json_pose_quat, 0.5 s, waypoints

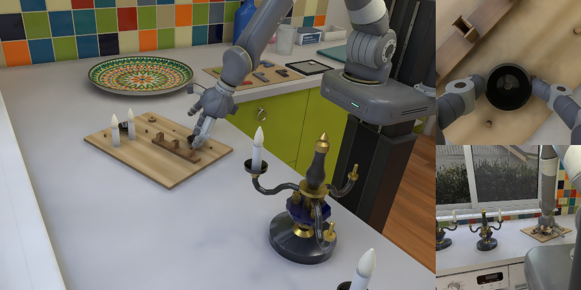R 595 -102 36, 39 -17 -91, -41 -91 0, 48, tips 0 -37 176, 30 125 157, 0 35 178, -30 124 157. Camera 1015 836 609, -40 -76 -50, -90 44 5
{"arm": {"position": [0.595, -0.102, 0.036], "rotation": [0.046, 0.955, -0.204, 0.212], "gripper": 0.048, "thumb": [0.000, -0.037, 0.176], "index": [0.030, 0.125, 0.157], "middle": [0.000, 0.035, 0.178], "ring": [-0.030, 0.124, 0.157]}}

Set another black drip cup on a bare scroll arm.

{"arm": {"position": [0.595, -0.102, 0.048], "gripper": 0.031, "thumb": [0.000, -0.026, 0.173], "index": [0.030, 0.110, 0.169], "middle": [0.000, 0.017, 0.174], "ring": [-0.030, 0.110, 0.169]}}
